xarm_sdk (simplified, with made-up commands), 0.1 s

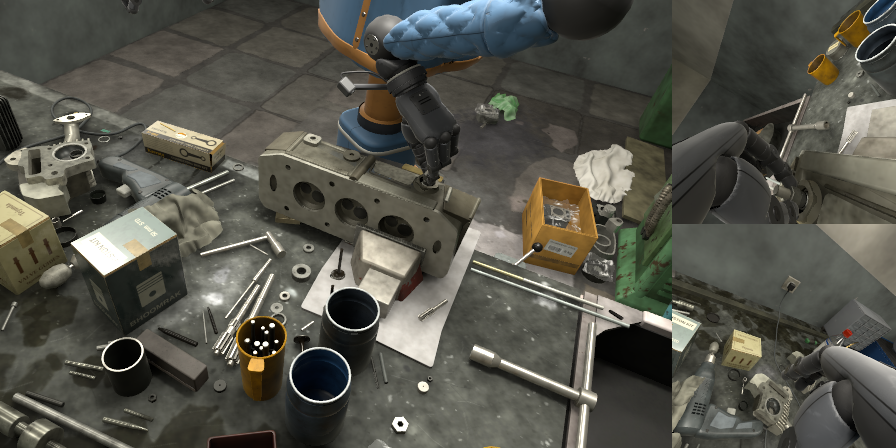R 525 79 366, 0 0 -100, 100 0 0, 96, tips 17 -13 122, 29 106 123, 6 107 125, -18 107 121. L 217 422 180, -27 17 -95, -5 -99 -16, 1, tips 15 -34 122, 25 -59 125, 6 -44 65, -13 -42 57. Camera 712 892 647, -42 -61 -68, -87 49 9
right.set_servo_cartesian([524.6, 79.1, 366.2, -179.9, 0.1, 90.0])
right.set_gripper_position(850)
right.move_thumb(16.8, -12.7, 121.9)
right.move_index(29.1, 106.0, 123.5)
right.move_middle(5.6, 107.0, 124.6)
right.move_ring(-18.0, 106.8, 121.1)
left.set_servo_cartesian([216.5, 422.4, 179.7, -170.2, 15.6, 0.0])
left.set_gripper_position(6)
left.move_thumb(14.7, -34.4, 122.5)
left.move_index(24.6, -59.3, 124.9)
left.move_middle(5.6, -44.0, 64.6)
left.move_ring(-13.4, -41.6, 57.4)

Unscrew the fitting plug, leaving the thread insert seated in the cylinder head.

right.set_servo_cartesian([524.5, 79.3, 366.1, -179.9, 0.1, 90.0])
left.set_servo_cartesian([217.0, 420.7, 180.3, -170.3, 15.7, 17.5])
left.set_gripper_position(1)
left.move_thumb(18.5, -49.0, 117.9)
left.move_index(22.8, -41.9, 117.6)
left.move_middle(5.6, -45.0, 63.6)
left.move_ring(-13.4, -42.6, 56.4)
